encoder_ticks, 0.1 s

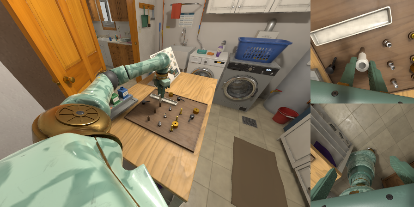R joints 127 32 -98 106 151 -110 108, 432 -115 260, 0 0 -100, 0 -100 0, 110. L joints 72 71 -55 84 122 -123 48, 479 506 109, -1 1 -100, -9 -100 -1, 25. Torso joints 303. Base. Head 55 39. Camera 129 70 490, 45 63 -63, 82 -57 0
3497,2411,932,3257,3766,793,3282,110,2866,2850,1419,3008,3440,653,2594,25,303,0,0,2048,2673,2493

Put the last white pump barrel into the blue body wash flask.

3497,2412,932,3258,3766,793,3282,110,2905,2850,1413,3009,3480,601,2628,22,303,0,0,2048,2673,2493
